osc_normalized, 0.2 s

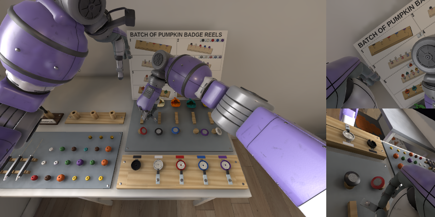R 514 54 27, 4 4 -100, -80 60 0, 0, tips 17 36 106, 19 55 108, 7 44 64, -10 42 57. L 563 125 236, -1 0 -100, -100 0 1, 96, tips 15 12 123, 21 -106 124, 4 -106 125, -13 -107 122. Base. Head 0 50. Camera 177 0 476, 64 0 -77, 0 -100 0

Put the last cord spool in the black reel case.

[-0.032, 0.001, 0.060, -0.014, 0.013, -0.028, 1.00, 0.000, 0.000, 0.000, 0.000, 0.000, 0.000, 0.000, 0.000, 0.000, 0.000, 0.000, 0.000, 0.000, 0.000, 0.000, 0.000, 0.000, 0.000, -1.00, 0.000, 0.000, 0.000, 0.000, 0.000, 0.000, 0.000, 0.000, 0.000, 0.000, 0.000, 0.000, 0.000, 0.000, 0.000, 0.000, 0.000]
